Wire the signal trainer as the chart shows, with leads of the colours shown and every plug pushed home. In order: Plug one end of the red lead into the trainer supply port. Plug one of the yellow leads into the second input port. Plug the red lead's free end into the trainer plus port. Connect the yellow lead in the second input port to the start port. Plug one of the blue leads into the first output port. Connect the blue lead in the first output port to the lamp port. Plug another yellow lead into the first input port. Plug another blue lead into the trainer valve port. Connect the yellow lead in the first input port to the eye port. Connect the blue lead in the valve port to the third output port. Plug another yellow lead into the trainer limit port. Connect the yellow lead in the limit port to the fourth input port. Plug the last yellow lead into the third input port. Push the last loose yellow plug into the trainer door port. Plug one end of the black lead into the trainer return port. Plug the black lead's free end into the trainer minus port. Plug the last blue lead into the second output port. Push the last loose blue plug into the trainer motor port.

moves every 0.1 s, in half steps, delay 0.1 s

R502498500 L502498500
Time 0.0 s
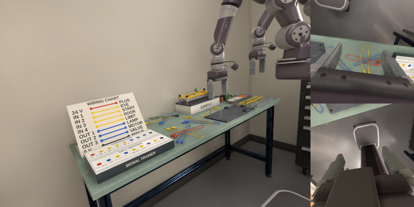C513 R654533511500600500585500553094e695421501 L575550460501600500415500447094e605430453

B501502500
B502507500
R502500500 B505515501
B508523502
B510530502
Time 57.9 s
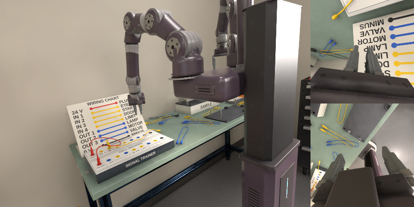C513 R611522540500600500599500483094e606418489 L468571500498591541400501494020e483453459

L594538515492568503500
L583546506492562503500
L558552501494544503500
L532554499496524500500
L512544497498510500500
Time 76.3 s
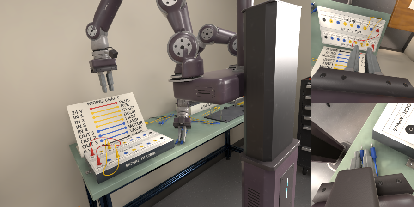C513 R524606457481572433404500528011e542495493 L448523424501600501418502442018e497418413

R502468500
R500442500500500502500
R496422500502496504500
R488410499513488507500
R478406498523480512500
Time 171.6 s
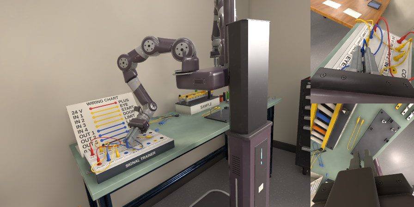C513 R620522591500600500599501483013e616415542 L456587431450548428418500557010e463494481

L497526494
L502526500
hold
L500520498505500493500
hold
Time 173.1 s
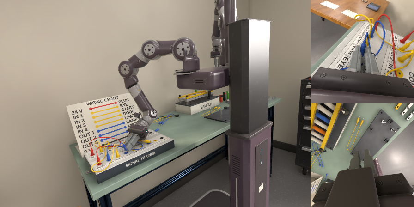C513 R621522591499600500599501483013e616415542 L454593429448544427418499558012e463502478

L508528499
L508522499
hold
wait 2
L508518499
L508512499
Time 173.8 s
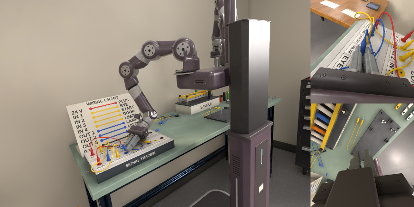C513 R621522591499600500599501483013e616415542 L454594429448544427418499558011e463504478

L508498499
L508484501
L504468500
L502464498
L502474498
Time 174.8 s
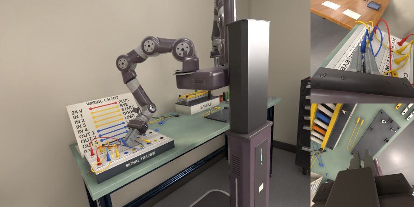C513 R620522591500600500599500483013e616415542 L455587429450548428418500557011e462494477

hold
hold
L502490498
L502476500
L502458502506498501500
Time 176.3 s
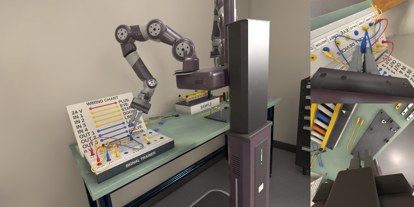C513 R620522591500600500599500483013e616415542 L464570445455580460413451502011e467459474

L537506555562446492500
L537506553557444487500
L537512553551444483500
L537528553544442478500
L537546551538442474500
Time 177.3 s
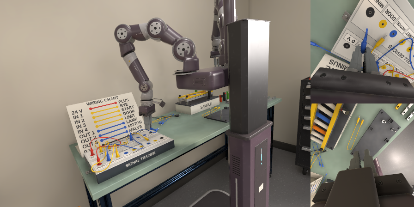C513 R620522591500600500599500483013e616415542 L480587469494600502453499412011e466462471

L502520500
L502508500
hold
hold
hold
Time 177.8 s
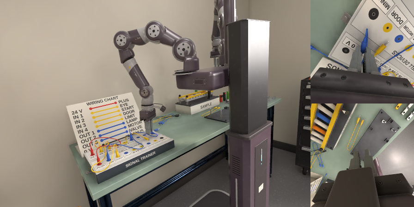C513 R620522591500600500599500483013e616415542 L480592469494600503454500411011e465468471

L500500498
L500504498
L500506500
L500506500
L502506498
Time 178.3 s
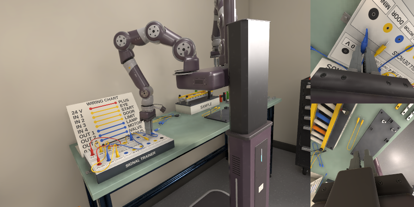C513 R620522591500600500599500483013e616415542 L480593469494600503454500411011e464469471

L502508498
L502508500
L502506500
L500506498
L500508498
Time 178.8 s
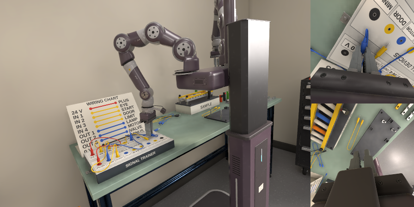C513 R620522591500600500599500483013e616415542 L480595469494600503454500411011e464471471

L502508498
L502498498
hold
hold
hold
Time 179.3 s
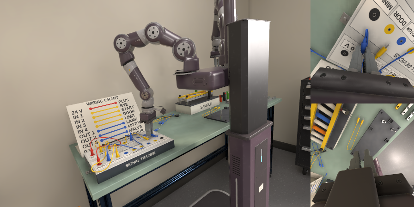C513 R620522591500600500599500483013e616415542 L480595469494600503454500411011e464471471

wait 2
L500500500
hold
L500498500500500500510
L502498500500502502509
L502498500
hold
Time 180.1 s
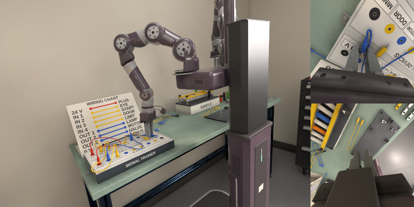C513 R620522591500600500599500483013e616415542 L480595469494600503453500412020e464471471

L502492500
L502476500
L502462500502500502500
L502454498505500508500
L504458496510500519500
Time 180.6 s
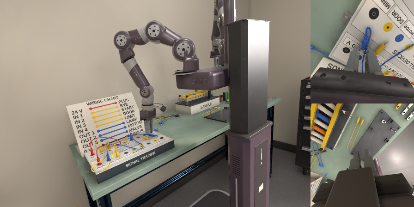C513 R620522591500600500599500483013e616415542 L480591470493600504453500412020e465467471

L507472493520500538500
L509484493529500554500
L511486493532500559500
L511484493529500558500
L511486493527500548500
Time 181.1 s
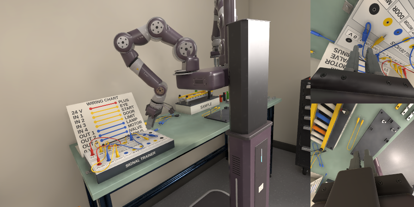C513 R620522591500600500599500483013e616415542 L482583469454586524453500412020e469482444

L508488495519500536500
L504492498510500521500
hold
hold
hold
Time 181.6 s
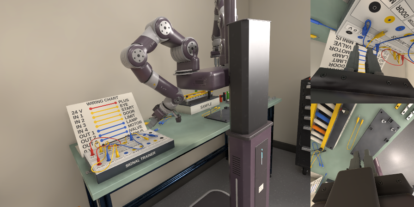C513 R621522590499600500599501483013e616415542 L483581468437570533453499412020e479491423

hold
L499490510502508500500
L494476527506518499500
L489458553510536499500
L485444574514552501500
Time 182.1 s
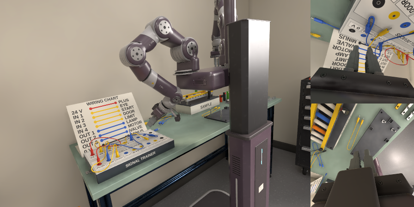C513 R621522591500600500599500483013e616415542 L483579470440570538448501415020e477488425

L490446581514560501500
L497456581512564499500
L507472580508568497500
L515486575502572498500
L518494569498572498500
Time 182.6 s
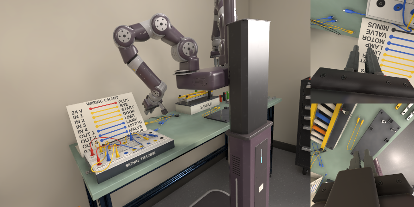C513 R620522591500600500599500483013e616415542 L482567493476565572408509461020e468465448

L520498558494570501500
L521504550490566503500
L520510544486566505500
L514526543483568512500
L508546539481566516500
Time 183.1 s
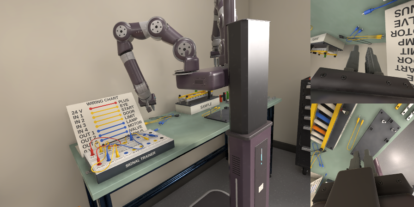C513 R620522591500600500599500483013e616415542 L486568507517571568402507517020e467459468

L503562536482560518500
L499572530484552518500
L496574520489536515500
L497570508493520511500
L500550500496508504500
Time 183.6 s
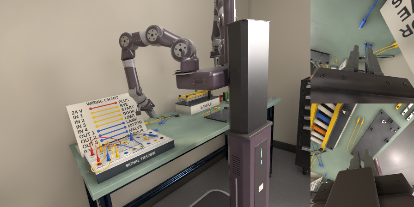C513 R620522591500600500599500483013e616415542 L487588516535584542423500564020e468471491

L500530498
L500514498
hold
L500498498500500502500
hold
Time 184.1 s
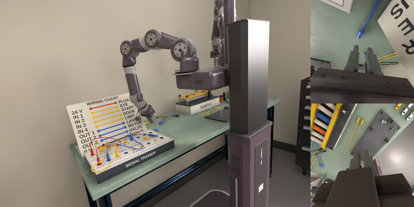C513 R620522591500600500599500483013e616415542 L487594516535585540425500566020e467476492

hold
L504508498500506500500
L505520493500512500500
L505532491500518500500
L507536489500522500500
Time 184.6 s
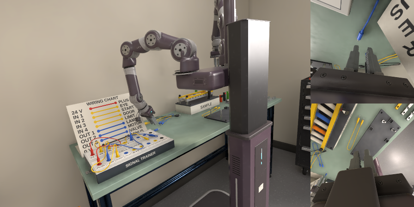C513 R621522591500600500599500483013e616415542 L487596516537585538428500569020e467478492

L505532491500520502500
L503524492500514502500
L503512494500508500500
hold
hold
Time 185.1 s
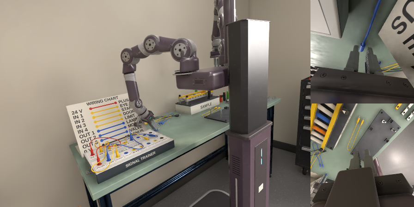C513 R620522591500600500599500483013e616415542 L488604514542585532439500579020e466485493

hold
hold
L502498500
L502498502
hold
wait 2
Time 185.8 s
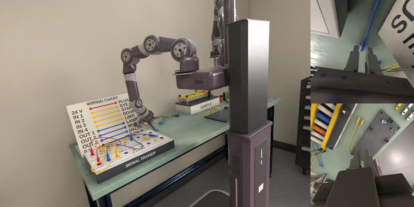C513 R620522591500600500599500483013e616415542 L488603514542585532439500579020e466485493

L500500498
L500502498
L502504498
L502506498
hold
L500502500
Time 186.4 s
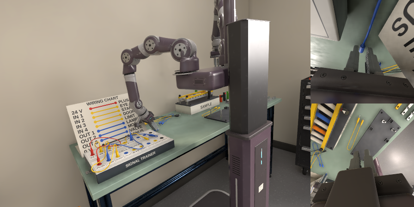C513 R620522591500600500599500483013e616415542 L488605514542585532439500579020e466486493

hold
hold
hold
L502502496
L502504496
L502504496
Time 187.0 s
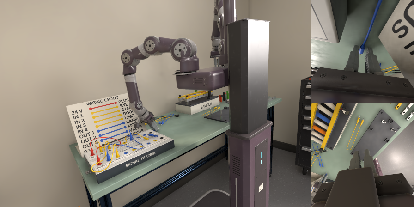C513 R620522591500600500599500483013e616415542 L488606514542585532439500579020e466487493

L500504498500500500480
hold
hold
L502500498
L502498498
L502486498
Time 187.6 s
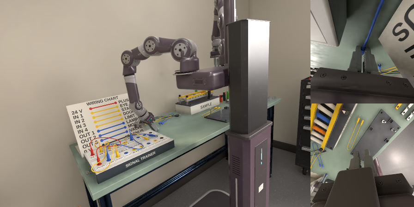C513 R620522591500600500599500483013e616415542 L488606514542585532439500579011e466488493

L502468500
L502444498500502502500
L501426492500504504500
L498416476503508510500
L494416458505514516500
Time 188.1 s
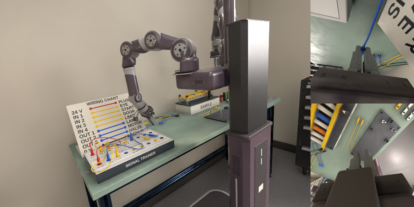C513 R620522591500600500599500483013e616415542 L487591512539587532441496581011e468472491

L488422439506522524500
L485428423507528531500
L482440411507532535500
L481454401508534539500
L478472394508538545500
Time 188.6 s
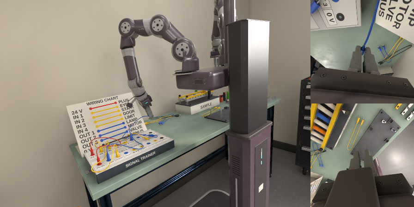C513 R620522591500600500599500483013e616415542 L482573491519593532468475591011e475450471

L477486388508540547500
L477494384509540549500
L477496384509540549500
L477496384509542549500
L475496386509542551500
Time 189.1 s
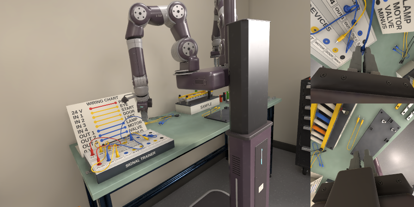C513 R621522591500600500599501483013e616415542 L477571464493592539513462592011e488449446

L473498386511540551500
L475496388511540549500
L477494388511540549500
L479492387511540549500
L482488391511540549500
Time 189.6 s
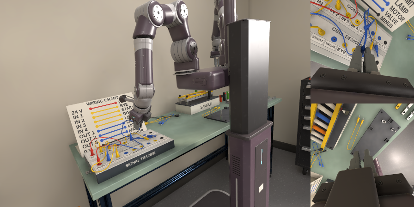C513 R621522591499600500599501483013e616415542 L470570434470577557561470573011e499458419

L484482397508538547500
L485480405508536543500
L484484417510532539500
L487504447507522529500
L488526477504514520500
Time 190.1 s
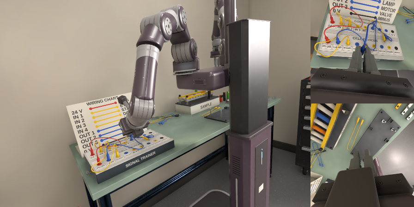C513 R621522590499600500599501483013e616415542 L465566408465557575589497545011e504477398

L490532499
L493526509
L497514508
L500504504500500500500
hold
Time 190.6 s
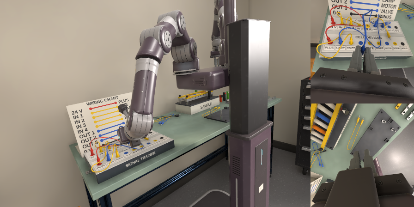C513 R620522591500600500599500483013e616415542 L463572408464555576591500542011e503483397

hold
L500498502
hold
L500498504
L501498506
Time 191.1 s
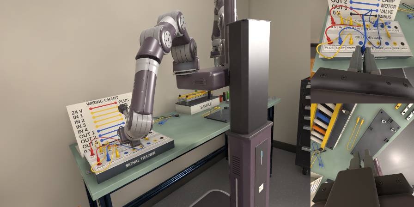C513 R620522591500600500599500483013e616415542 L463572408465554576591500542011e503483397

hold
hold
hold
hold
hold
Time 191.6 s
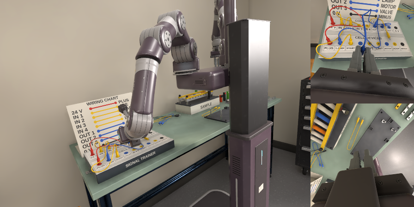C513 R621522591500600500599500483013e616415542 L463572409465554576591500542011e502483397

L495506513
L488514527
L478524544500500502500
L473532555502500502500
L471534559
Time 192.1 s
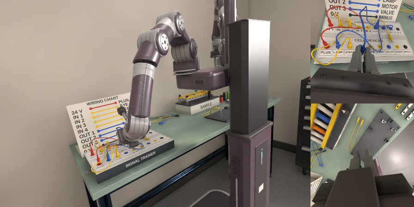C513 R621522591500600500599501483013e616415542 L459577417465554577591500542011e498486401

L473534557502498502500
L478534548
L485534538
L492528519
L499520506500500502500
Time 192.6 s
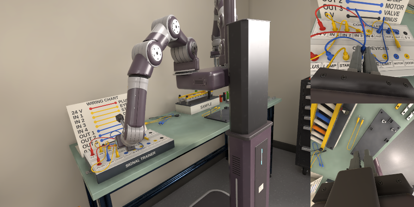C513 R620522591500600500599500483013e616415542 L454586428464552577591500542011e493494405

hold
L502502500
hold
hold
L500498502
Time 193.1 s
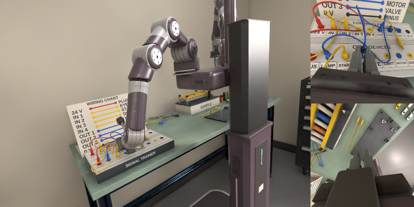C513 R621522591500600500599500483013e616415542 L454588428464552577591501542011e493495405

hold
L500502502
L500506500
L500508500
L502508502
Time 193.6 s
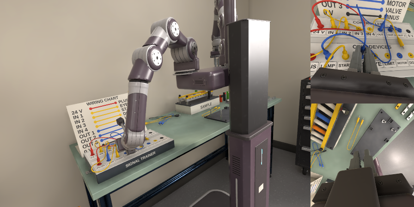C513 R620522591500600500599500483013e616415542 L454589428464552577591501542011e493496405

L502510502
L500510502
L500510500
L500512500
L500514502
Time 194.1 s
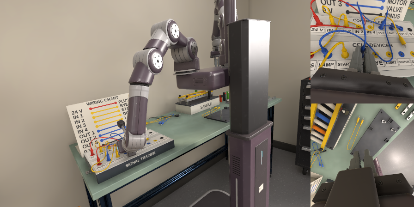C513 R621522591500600500599501483013e616415542 L454591428464551578591501542011e493499405

L500514502
L500516502
L500518502
L500514502
L500510502
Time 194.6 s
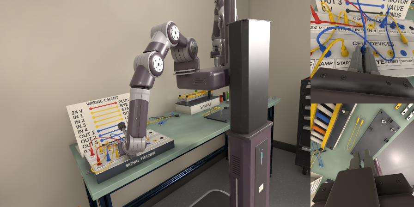C513 R621522591499600500599501483013e616415542 L454593428463550578591501542011e494502405

L500508502
L500506502
L500504502
hold
hold
